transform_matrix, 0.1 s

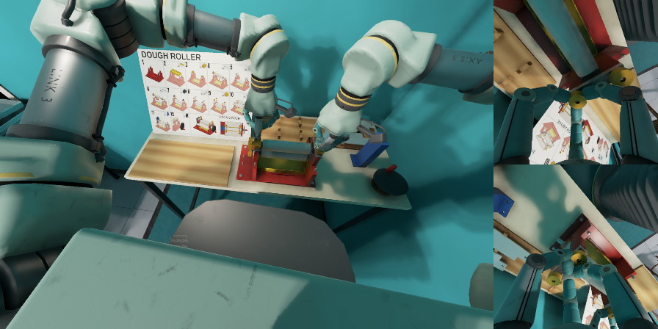R 438 -147 149, 0 0 -100, -30 96 0, 13, tips 0 -13 146, -14 10 133, -8 -10 139. L 490 42 135, 0 0 -100, -100 -1 0, 18, tips 0 19 132, 12 -10 131, -15 -7 131. Base. Camera 100 11 513, 55 10 -83, 18 -98 0
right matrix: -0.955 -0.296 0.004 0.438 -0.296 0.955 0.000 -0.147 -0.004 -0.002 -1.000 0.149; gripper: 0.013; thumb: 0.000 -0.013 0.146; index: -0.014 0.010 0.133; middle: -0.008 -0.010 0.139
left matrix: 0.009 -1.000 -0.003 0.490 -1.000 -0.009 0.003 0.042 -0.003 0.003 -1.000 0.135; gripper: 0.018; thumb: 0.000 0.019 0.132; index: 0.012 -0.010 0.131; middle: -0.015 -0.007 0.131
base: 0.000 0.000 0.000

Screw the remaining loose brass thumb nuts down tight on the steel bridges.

right matrix: -0.955 -0.296 0.003 0.437 -0.296 0.955 0.000 -0.148 -0.003 -0.001 -1.000 0.149; gripper: 0.014; thumb: 0.000 0.012 0.132; index: -0.015 -0.008 0.129; middle: 0.016 -0.009 0.127
left matrix: 0.057 -0.998 -0.003 0.489 -0.998 -0.057 0.001 0.043 -0.001 0.003 -1.000 0.136; gripper: 0.003; thumb: 0.000 0.004 0.123; index: 0.002 0.009 0.117; middle: 0.003 0.000 0.118
